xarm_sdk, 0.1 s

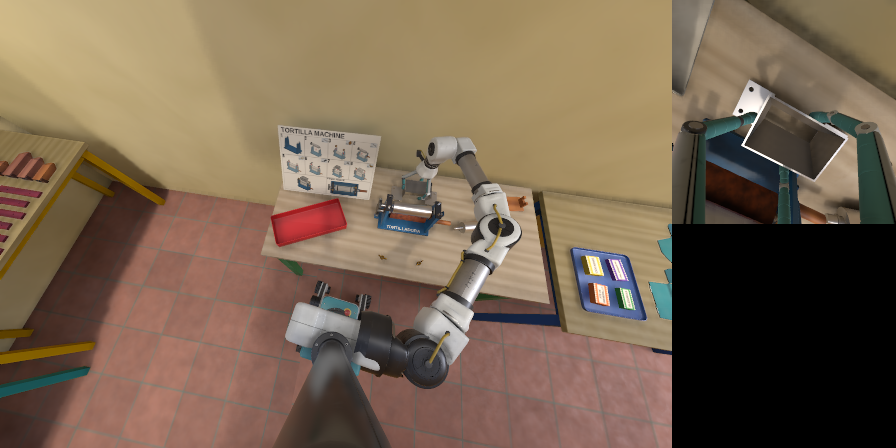R 712 -194 71, 0 1 -100, 12 -99 -1, 86, tips 0 -50 199, 43 25 200, -42 25 200. Base. Camera 87 8 1016, 34 11 -93, 28 -96 -1
arm.set_servo_cartesian([711.7, -194.3, 70.8, -179.4, 0.0, 6.6])
arm.set_gripper_position(419)
arm.move_thumb(0.0, -50.2, 199.1)
arm.move_index(42.8, 24.7, 199.7)
arm.move_middle(-42.1, 24.7, 199.8)
base.move(0.0, 0.0, 0.0)

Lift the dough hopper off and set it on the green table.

arm.set_servo_cartesian([711.7, -194.6, 63.6, -179.5, -0.1, 6.6])
arm.set_gripper_position(346)
arm.move_thumb(0.0, -47.7, 199.1)
arm.move_index(35.3, 22.7, 199.2)
arm.move_middle(-34.6, 22.2, 199.3)
base.move(0.0, -0.1, 0.0)
